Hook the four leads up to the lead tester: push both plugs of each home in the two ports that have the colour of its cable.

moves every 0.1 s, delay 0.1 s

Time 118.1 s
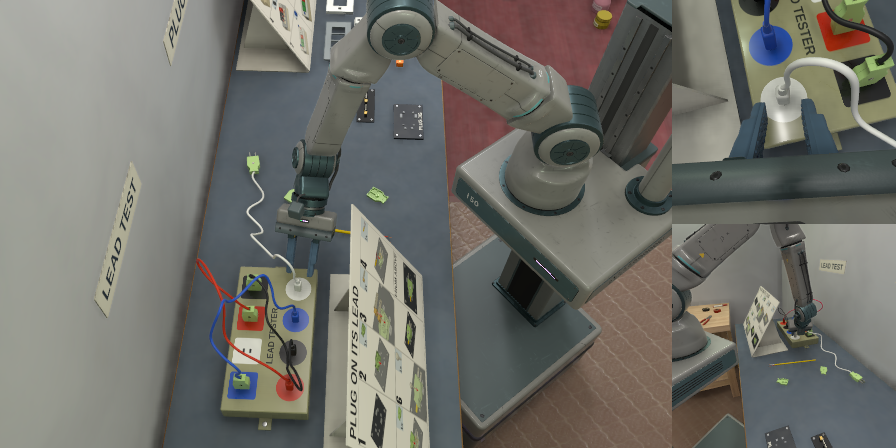C557 R480788411486577438402499521031e523662448

R500473525506499500500
R496480525509498499500
R491487526513497499500
R487492527517497499500
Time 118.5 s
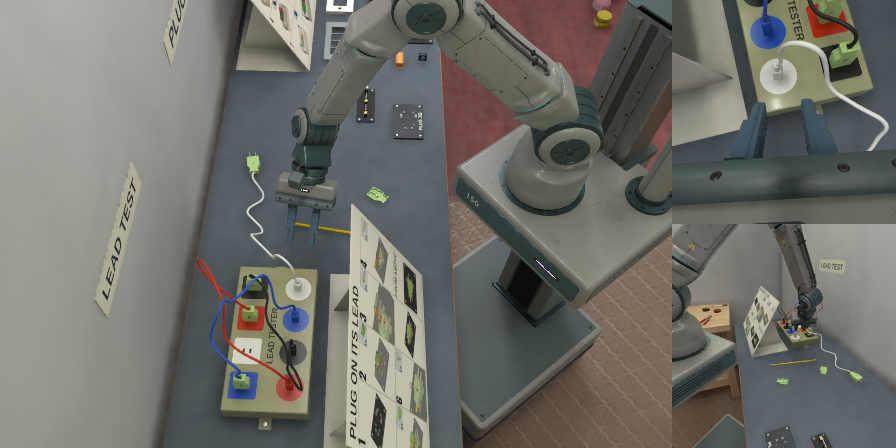C557 R481777421487582444402498519031e531653447

R486495528518497499500
R486497529518497499500
R486500530518497499500e498504475
R485501529518497499500
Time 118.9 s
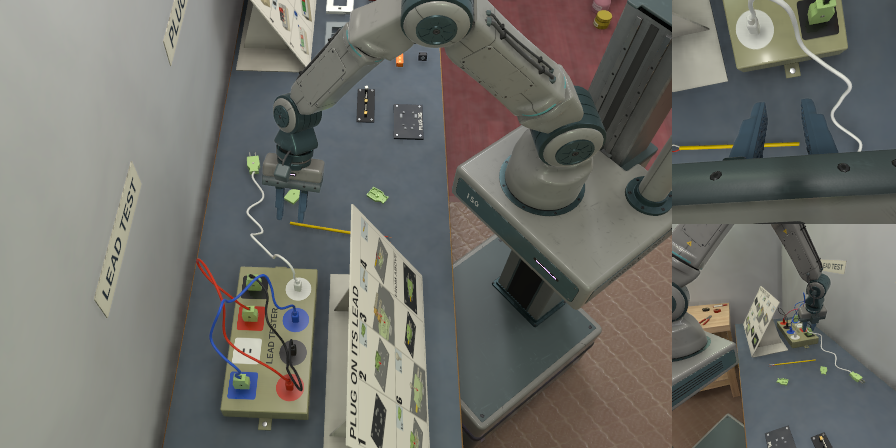C557 R475774434491594466401495514031e534651439

R485502529518496499500
R486503530519496499506
R486504530519497499500
R486505528518497499516
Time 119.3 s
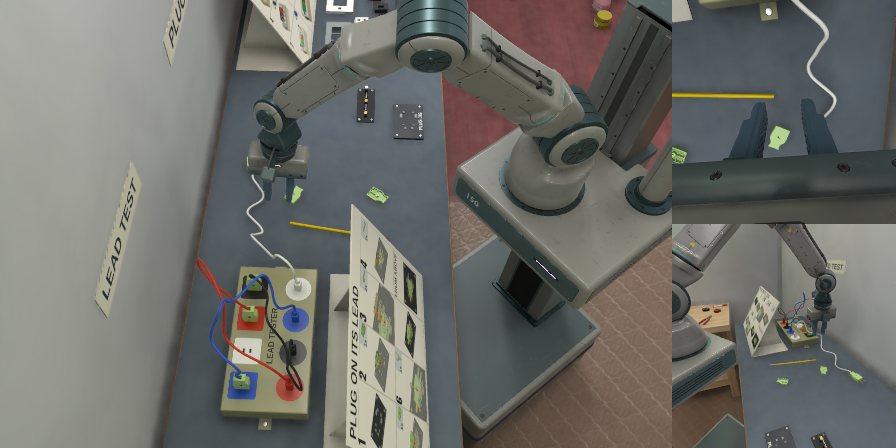C557 R469775447494599492400494507031e531655429

R486506529518497499500
R485507530518497499500
R486508528518496499500e488528473
R486510527518496499500
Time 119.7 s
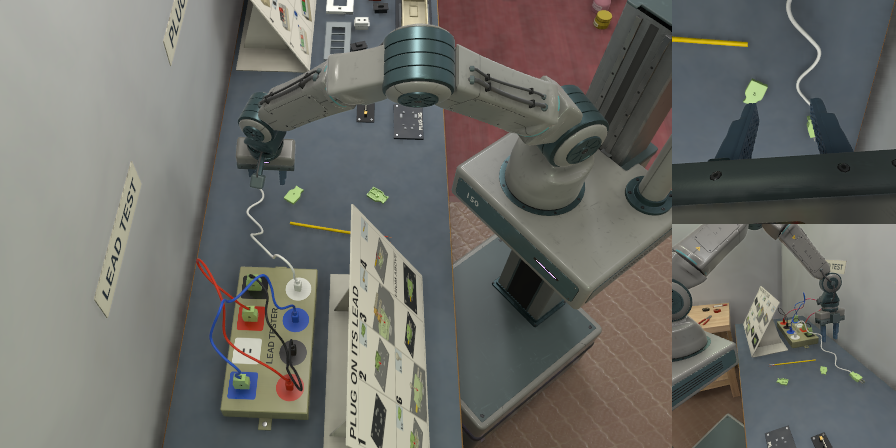C557 R462777460495598518400495501047e526663420

R487511527519497500500
R487513527519497500500
R488515525518497499500
R489517523518497499500
